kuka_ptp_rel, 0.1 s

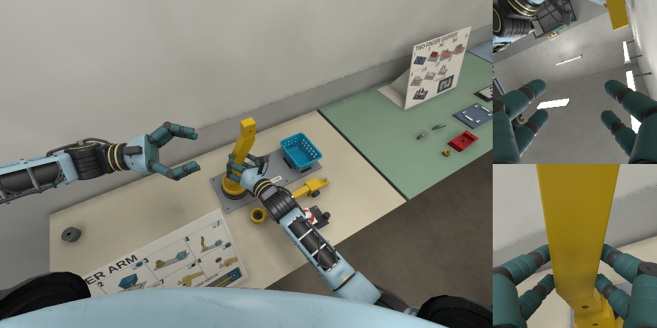R joints -2 8 -38 94 -5 -12 125, 500 54 199, 79 57 -24, 46 -80 -39, 37, tips 18 -26 130, 19 27 131, -19 27 131, -19 -27 131. L joints 61 83 -92 117 8 47 -59, 393 142 393, 18 -98 0, 91 17 38, 58, tips 19 37 130, 19 -37 131, -19 -37 131, -19 37 131. Torso joints 928. Base. Head 3 57. Camera 123 6 764, 54 3 -84, 5 -100 0

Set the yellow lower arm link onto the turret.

R: PTP_REL {A1 -0.09, A2 -0.07, A3 0.05, A4 -0.30, A5 -0.03, A6 0.33, A7 -0.07}
R: GRIP(22.5)
L: GRIP(58.1)
